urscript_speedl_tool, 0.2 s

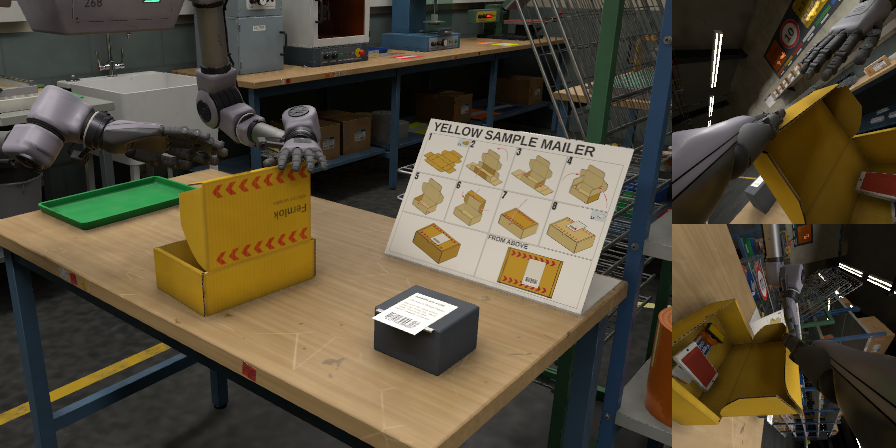R -270 328 1106, 55 69 -47, 79 -24 57, 29, tips 56 104 74, 30 141 100, 5 154 102, -20 144 98, -44 122 85. L -83 381 1220, -2 80 -60, -6 59 80, 30, tips 56 -104 75, 30 -144 96, 5 -153 102, -20 -143 99, -44 -122 86. Base. Camera 1342, 0 33 94, 100 0 0

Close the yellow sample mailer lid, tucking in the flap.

speedl(in_tool([-0.068, 0.077, 0.098, -0.09, 0.16, -0.02]), a=5) # right
rq_move(179) # right
set_thumb([0.000, 0.000, 0.000]) # right
set_index([0.000, 0.000, 0.000]) # right
set_middle([0.000, 0.000, 0.000]) # right
set_ring([0.000, 0.000, 0.000]) # right
set_little([0.000, 0.000, 0.000]) # right
speedl(in_tool([0.000, 0.000, 0.000, 0.00, 0.00, 0.00]), a=5) # left
rq_move(215) # left
set_thumb([0.000, 0.000, 0.000]) # left
set_index([0.000, 0.000, 0.000]) # left
set_middle([0.000, 0.000, 0.000]) # left
set_ring([0.000, 0.000, 0.000]) # left
set_little([0.000, 0.000, 0.000]) # left
set_base([0.000, 0.000, 0.00])
